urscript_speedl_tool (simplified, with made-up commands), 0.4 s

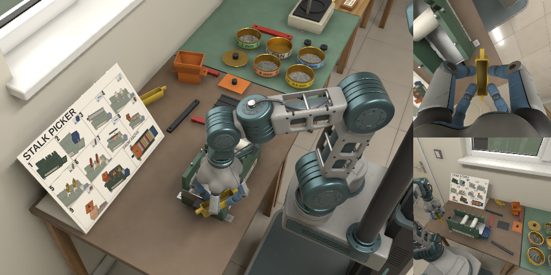R 31 926 604, -1 100 0, -22 0 -98, 39, tips 0 -29 156, 29 0 157, 0 29 157, -29 0 157. Camera 1115, 0 75 66, 100 0 0

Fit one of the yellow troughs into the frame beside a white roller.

speedl(in_tool([0.015, -0.140, -0.066, -0.02, -0.01, 0.67]), a=5)
rq_move(217)
set_thumb([0.000, 0.000, 0.000])
set_index([0.000, 0.000, 0.000])
set_middle([0.000, 0.000, 0.000])
set_ring([0.000, 0.000, 0.000])
